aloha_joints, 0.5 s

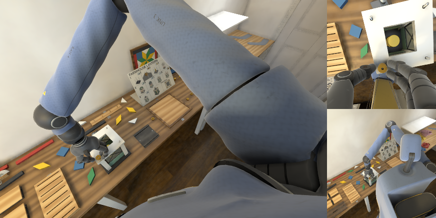R joints 107 -7 -124 115 -51 1 -71, 501 176 209, 0 -1 -100, 14 -99 1, 27, tips 0 -25 177, 15 24 178, -15 24 178. Torso joints 894. Base. Camera 128 -33 905, 58 -26 -77, -40 -91 0
[1.861, -0.125, -2.166, 2.009, -0.894, 0.014, -1.232, 0.18, 0.000, -0.025, 0.177, 0.015, 0.024, 0.178, -0.015, 0.024, 0.178, 0.894, 0.000, 0.000, 0.000]

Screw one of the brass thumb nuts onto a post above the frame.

[1.954, -0.185, -2.254, 2.027, -0.750, 0.040, -2.176, 0.17, 0.000, -0.025, 0.177, 0.015, 0.023, 0.178, -0.015, 0.024, 0.178, 0.892, 0.000, 0.000, -0.001]
